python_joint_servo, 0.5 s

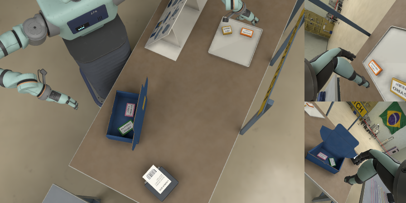R joints 79 103 -55 129 119 -55 24, 428 -239 1115, 11 9 -99, 76 64 14, 50, tips 13 8 104, 17 70 105, 4 71 105. L joints 95 107 -125 85 78 -43 66, 386 707 922, -18 19 -97, -75 -66 1, 78, tips 13 6 105, 18 -85 106, 4 -85 106. Torso joints 240. Base. Camera 988 -50 2422, -29 9 -95, 47 88 -6
right.servo_j([1.383, 1.803, -0.959, 2.246, 2.082, -0.957, 0.426])
right.gripper.move(0.050)
right.move_thumb(0.013, 0.008, 0.104)
right.move_index(0.017, 0.070, 0.105)
right.move_middle(0.004, 0.071, 0.105)
left.servo_j([1.662, 1.869, -2.174, 1.481, 1.356, -0.747, 1.145])
left.gripper.move(0.078)
left.move_thumb(0.013, 0.006, 0.105)
left.move_index(0.018, -0.085, 0.106)
left.move_middle(0.004, -0.085, 0.106)
torso.move(0.240)
base.move(0.000, 0.000, 0.000)

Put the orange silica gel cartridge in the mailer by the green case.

right.servo_j([1.382, 1.807, -0.959, 2.249, 2.085, -0.955, 0.423])
right.move_middle(0.004, 0.070, 0.105)
left.servo_j([1.316, 1.672, -2.107, 1.181, 1.449, -0.420, 1.008])
left.move_middle(0.004, -0.085, 0.105)
